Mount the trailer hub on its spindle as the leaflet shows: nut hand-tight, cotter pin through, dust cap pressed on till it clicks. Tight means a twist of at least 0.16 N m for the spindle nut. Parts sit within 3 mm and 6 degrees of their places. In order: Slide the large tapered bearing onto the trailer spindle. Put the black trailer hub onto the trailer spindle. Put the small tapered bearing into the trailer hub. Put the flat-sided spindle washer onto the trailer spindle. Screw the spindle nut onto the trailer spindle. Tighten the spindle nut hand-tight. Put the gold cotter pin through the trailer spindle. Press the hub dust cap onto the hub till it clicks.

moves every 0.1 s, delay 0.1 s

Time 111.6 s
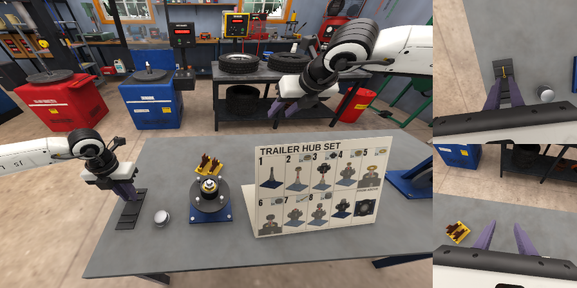C542 R555565363497582557600500505050e615509276 L423626316500600500600500504020e374539263

L500508500
L500504501
L500502500
L500501500
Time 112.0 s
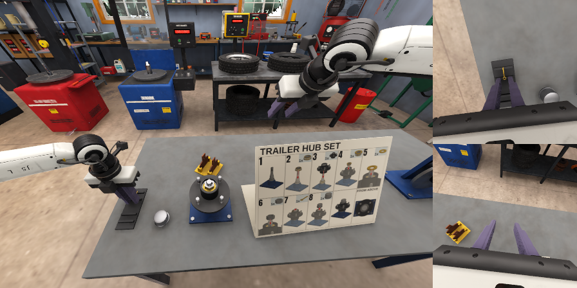C542 R555565363497582557600500505050e615509276 L423630316500600500600500504020e374540263

hold
hold
L500500500500500501488
hold
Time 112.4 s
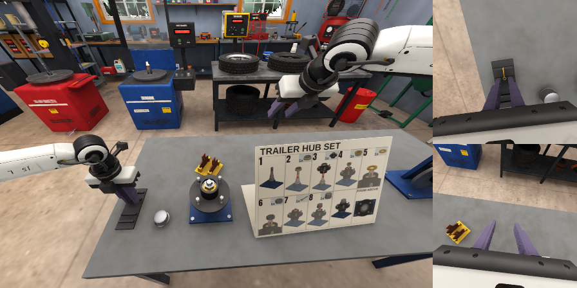C542 R555565363497582557600500505050e615509276 L423630316499600500600501504020e374540263

hold
hold
hold
hold
L506489499500500500497e500493501
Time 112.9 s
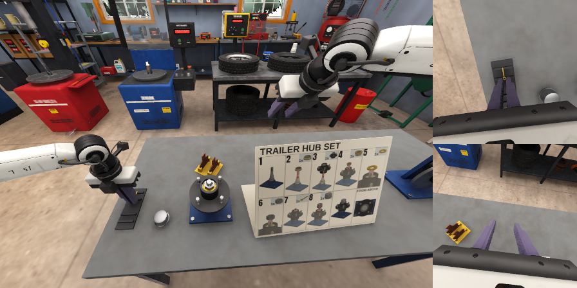C542 R555565363497582557600500505050e615509276 L423629315499600500600501504008e374540263

L513477497e500489502
L523471495e504490507
L533471493e509490513
L539473492e512489518
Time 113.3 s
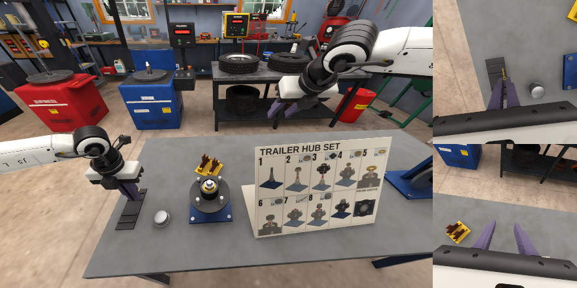C542 R555565363497582557600500505050e615508276 L435617313499600500600501504008e376535267

L541475491e516489521
L543477490e519488523
L544479490e522490524
L544479491e524490524
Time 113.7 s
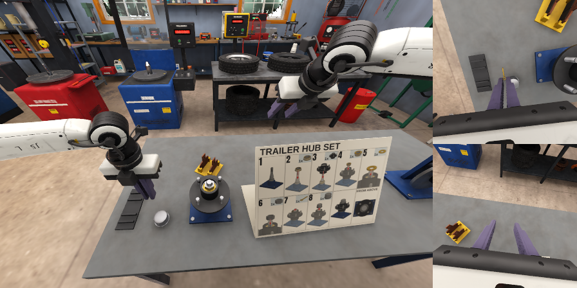C542 R555566363497582557600500505050e615509276 L454607309499600500600501504008e385530277

L545481490e527489524
L545482490e532487524
L546483490
L546484490500501499500
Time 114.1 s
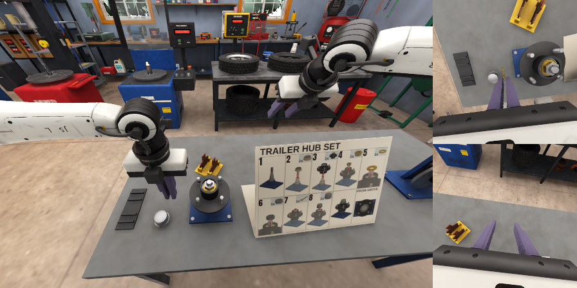C542 R555566363497582557600500505050e615509276 L472600305499600500600501504008e399525288

L546486490
L543489490
L539493491
L529498494
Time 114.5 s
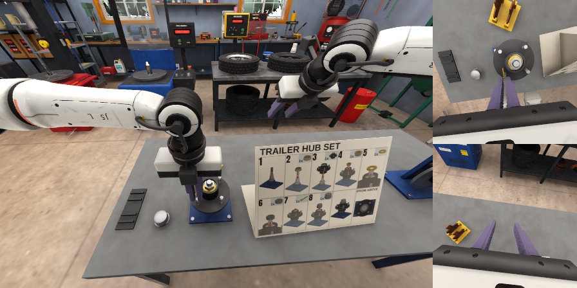C542 R555566363497582557600500505050e615509276 L492595300499600500600501503008e416522295

L519502496
L509503498
L503502500
hold
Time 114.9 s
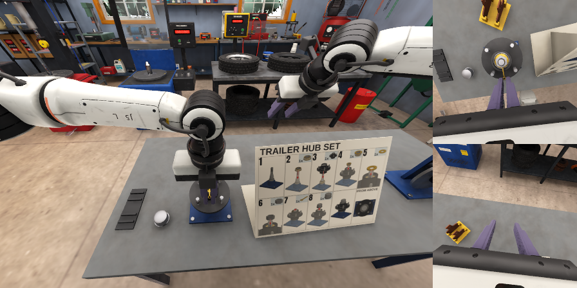C542 R555566363497582557600500505050e615509276 L496596299500600500600500503008e421522297

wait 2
L500500501
L500500503
L499500504
L499500504
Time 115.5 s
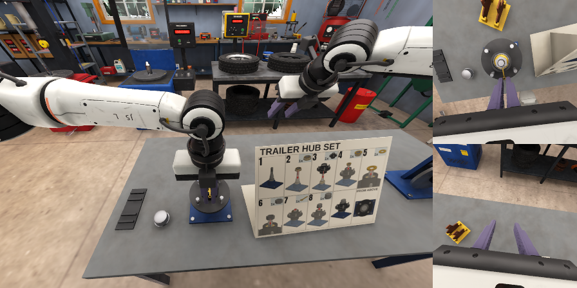C542 R555566363497582557600500505050e615509276 L496596300500600500600500503008e421522297

L500500504
L500500503
hold
hold
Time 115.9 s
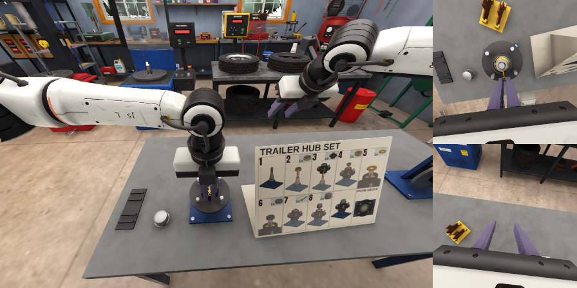C542 R555566363497582557600500505050e615509276 L496596302500600500600500503008e421523297

hold
L500500502
L500500505
L499500508
L499500510
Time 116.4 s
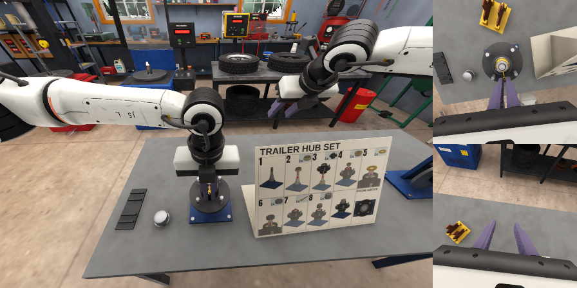C542 R555566363497582557600500505050e615509276 L496596303500600500600500503008e421523297

L499501509
L500501507
L500501506
L500501504
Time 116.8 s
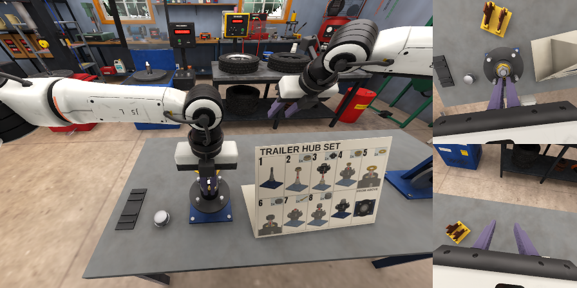C542 R555566363497582557600500505050e615509276 L495596307500600500600500503008e421523297

L499501503
hold
hold
L500501501500500500510
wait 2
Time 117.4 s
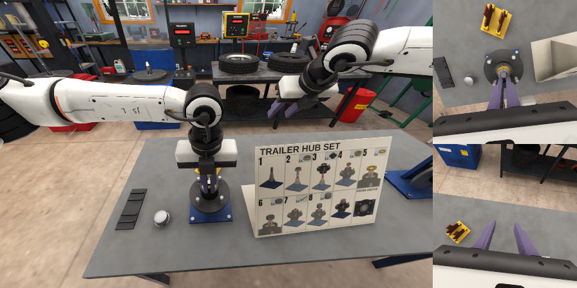C542 R555566363497582557600500505050e615509276 L495596308500600500600500503008e421523297

hold
L500500501
hold
hold
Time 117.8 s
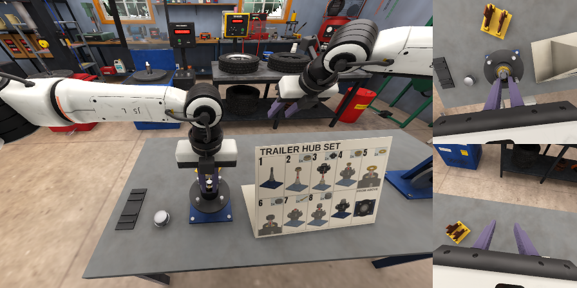C542 R555566363497582557600500505050e615509276 L495596308500600500600500503018e421523297

hold
L490492498
L479485495502503500540
L472487495505508500540
L469494495507513500540
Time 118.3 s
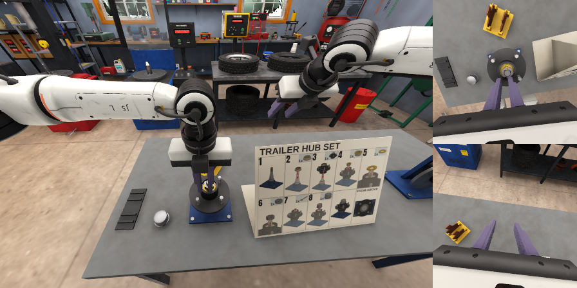C542 R555566363497582557600500505050e615509276 L489592307501600502600499499018e413521294

L469501495508515500540
L470504496508515500540e466501482
L471507495507515499527e465504479
L471509495507515498500e463508475
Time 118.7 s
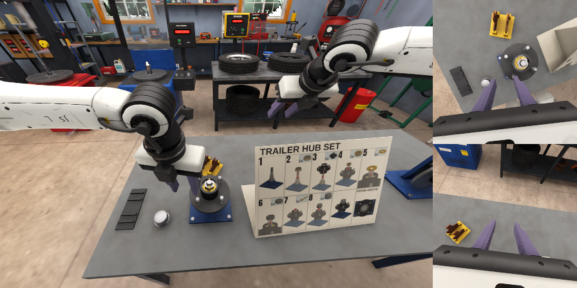C542 R555566363497582557600500505050e615509276 L476592305503599514597500477059e397522285

L472512495507515498500
L474515497507515497500
L477517504507515497500
L479519511507515497500
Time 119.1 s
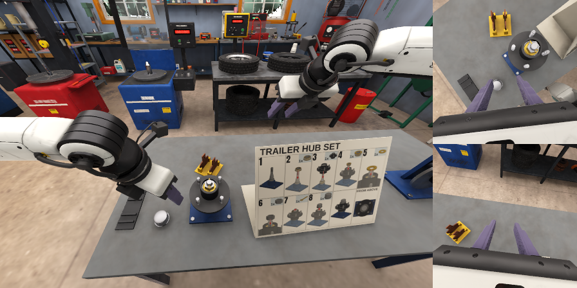C542 R555566363497582557600500505050e615509276 L464598303512596523589500455064e380529272

L481522511507515496500
L482524507507516495500
L485527497506516495500
L489528489506514495500
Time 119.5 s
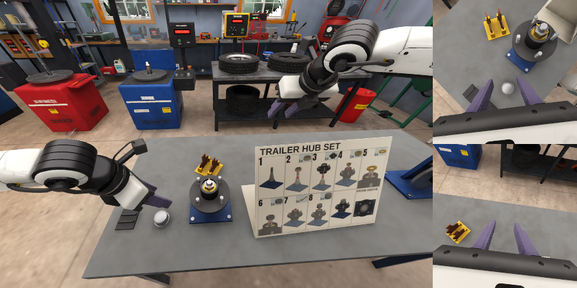C542 R555566363497582557600500505050e615509276 L456609307525592529576500435064e370537255

L495526485505511496500
L499521485503507497500
L501513490501504498500
hold
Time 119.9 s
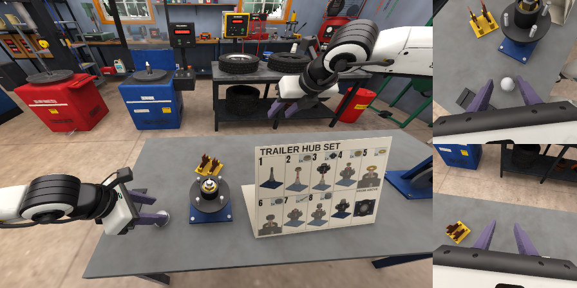C542 R555566363497582557600500505050e615509276 L454619301535589530565500424064e366541246

hold
L500500500
hold
hold
L502511502
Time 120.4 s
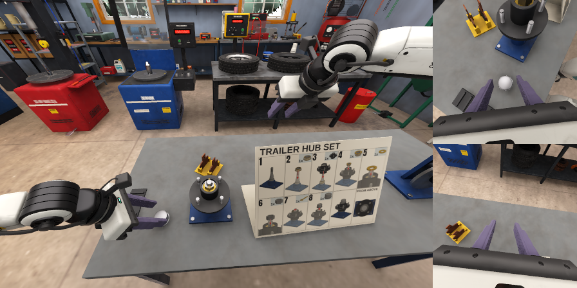C542 R555566363497582557600500505050e615509276 L454620301535589530565500424064e366541246

L503522504500499500500
L502523504e505506512
L501518502
L500510501
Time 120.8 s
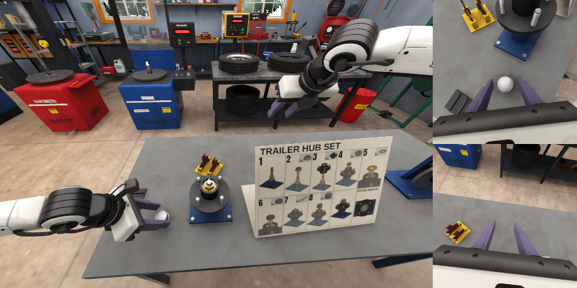C542 R555565363497582557600500505050e615509276 L455628302535589530565500424064e368543250

hold
L500501500
hold
hold
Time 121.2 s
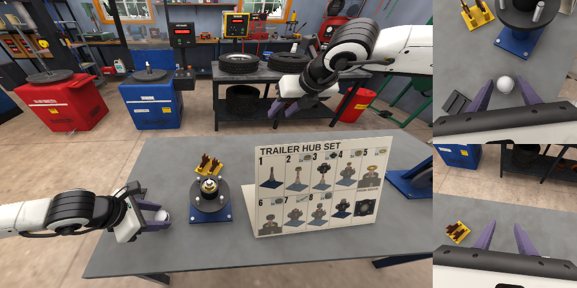C542 R555565363497582557600500505050e615509276 L455629302535589530565500424064e368544250

hold
L500500500500500500460
L500500500500500500460
L500500500500500500460
L500500500500500500460
L500500500500500500490
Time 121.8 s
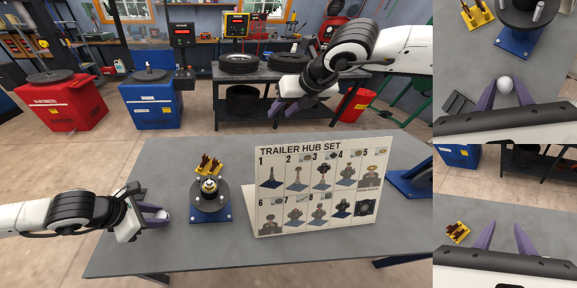C542 R555565363497582557600500505050e615509276 L455629302535589530565500424044e368544250

L500500500500500500490
L500500500500500500490
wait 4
L501485503
L503470508500499500500
L507462513500496501500
L513459518500494500500
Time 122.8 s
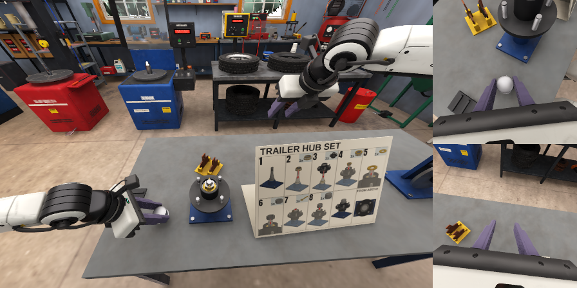C542 R555565363497582557600500505050e615509276 L456621304534589530566500425044e368541252

L520459518500493500500e512484529
L526461514500493500500e518481534
L532463508500493500500
L535465503500493500500
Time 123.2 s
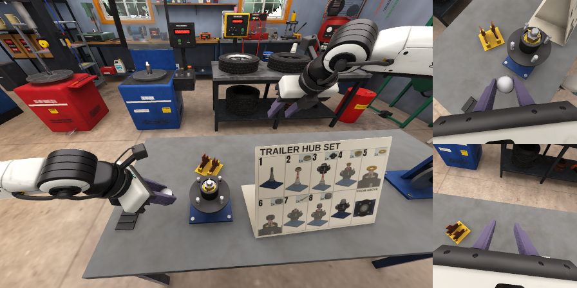C542 R555566363497582557600500505050e615509276 L468601311530589534575500434044e376534266

L537468499500492500500
L539471499500492500500
L541476504500492500500e542478536
L541482510500493499500
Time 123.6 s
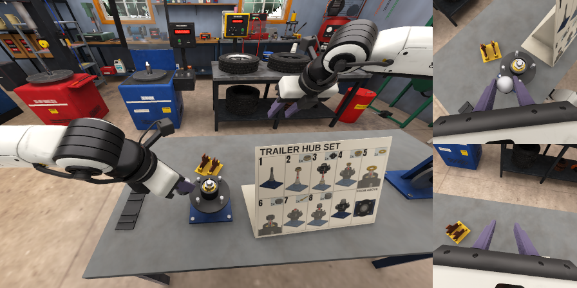C542 R555566363498582557600500505050e615509276 L483589311526589537582500442044e393525283

L535492510501495499500
L525501508501497499500
L513503504
L503502501
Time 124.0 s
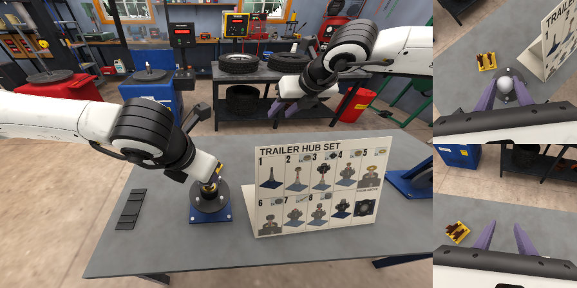C542 R555566363497582557600500505050e615509276 L496587315523589539586500448044e405523291

hold
hold
hold
L501502500
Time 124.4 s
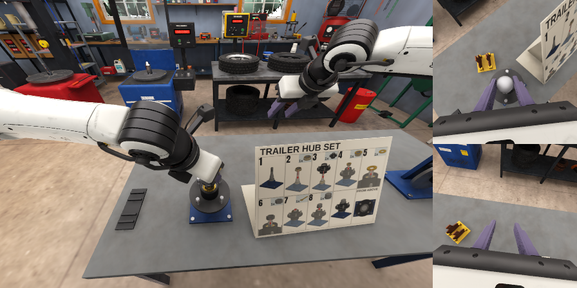C542 R555566363497582557600500505050e615509276 L496587315524589539585500448044e405523290

L501506500
L501511500
L500514500
L499513500
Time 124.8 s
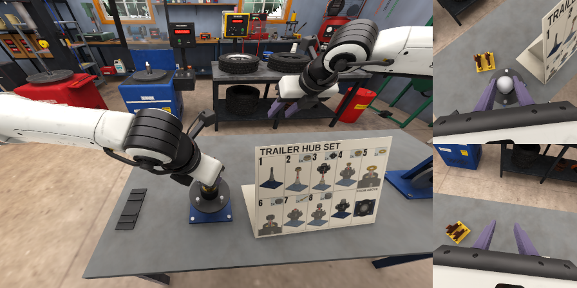C542 R555566363497582557600500505050e615509276 L496592315524589539585500448044e405526291

L499511500
L500509500
L500508500
L500508500
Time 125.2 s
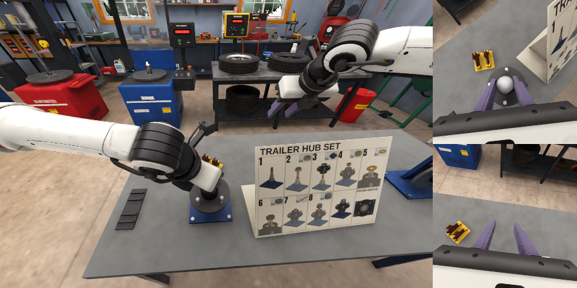C542 R555566363497582557600500505050e615509276 L496595315524589540585500448044e405528292

L500509500
L500511500499500501500
L500512500e504503502
Le501501501
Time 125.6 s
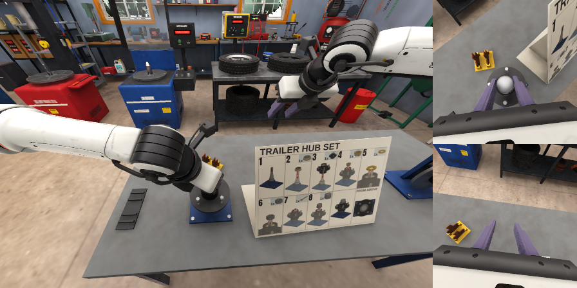C542 R555566363497582558600500505050e615509277 L496596315524588540585500448044e406528292

hold
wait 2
L500511500
L500509500
L500505500
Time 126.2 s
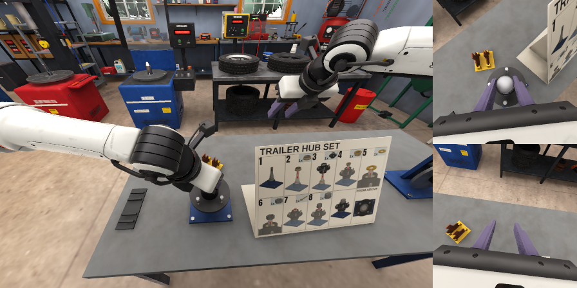C542 R555565363497582557600500505050e615509277 L496596315524588540585500448044e406527292

L500502500
L500499500
L500498500
hold
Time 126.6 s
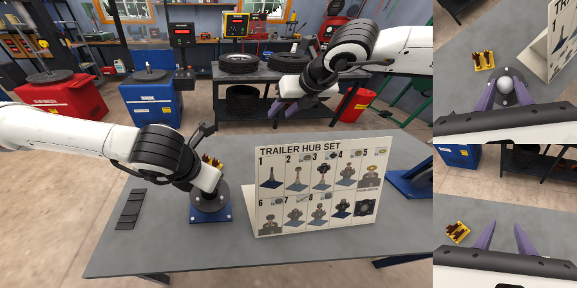C542 R555565363497582557600500505050e615509276 L496595315524589539585500448044e406527291

hold
L500499500
L500500500500500500514
hold
L500501500
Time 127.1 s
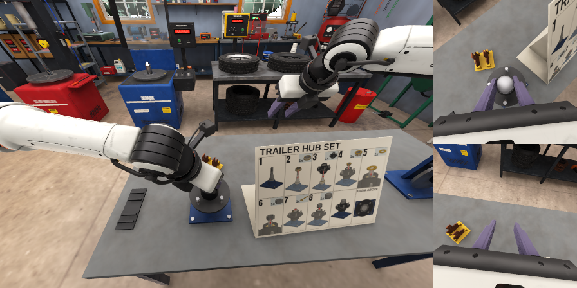C542 R555565363497582557600500505050e615509276 L496596315524589539585500448044e406527292

hold
hold
hold
L500498499
L499486500
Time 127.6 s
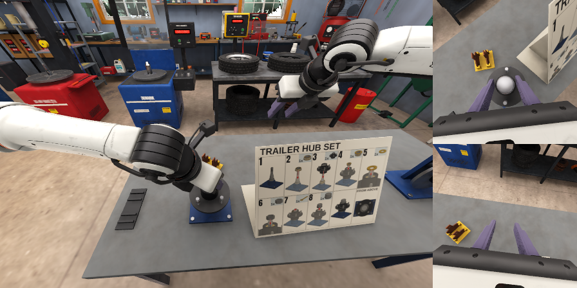C542 R555566363497582557600500505050e615509276 L496596315524589539585500448058e406527292

L498473501
L493464502
L486461503
L476467506
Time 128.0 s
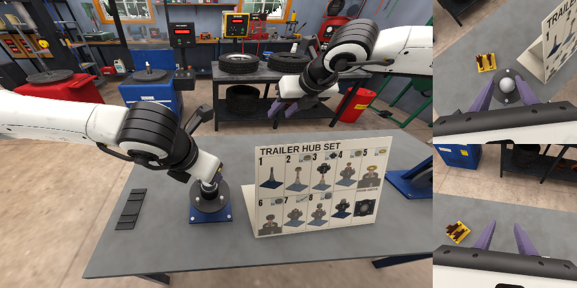C542 R555566363497582557600500505050e615509276 L493581316524589539585500448058e402520288

L467478509
L462492510e468503476
L462502510e470508476
L469508508e477509480
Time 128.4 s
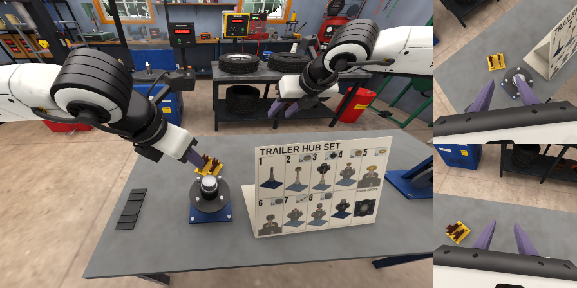C542 R555566363497582557600500505050e615509276 L477576320524589539585500448058e388521278

L477510505
L488506503
hold
hold
